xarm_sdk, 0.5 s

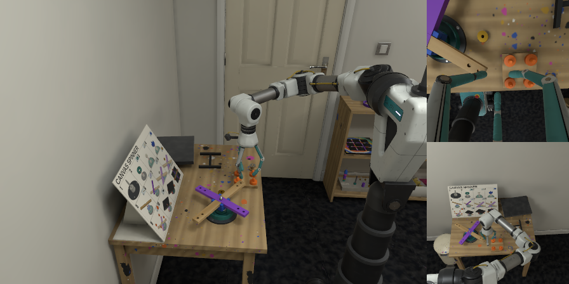R 453 -267 94, 0 0 -100, -54 -84 0, 53, tips 0 -33 200, 28 17 199, -29 16 200. Base. Camera 506 871 900, 6 -86 -50, -100 -7 0
arm.set_servo_cartesian([452.7, -267.4, 94.4, -179.9, 0.2, -32.9])
arm.set_gripper_position(259)
arm.move_thumb(0.0, -33.1, 199.9)
arm.move_index(28.5, 16.7, 199.5)
arm.move_middle(-28.8, 15.9, 199.9)
base.move(0.0, 0.0, 0.0)

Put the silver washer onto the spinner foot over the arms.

arm.set_servo_cartesian([419.2, -410.6, 67.9, -179.9, 0.0, -27.7])
arm.move_index(28.3, 16.7, 199.5)
arm.move_middle(-28.7, 15.9, 200.0)
base.move(-0.1, 0.0, 0.0)
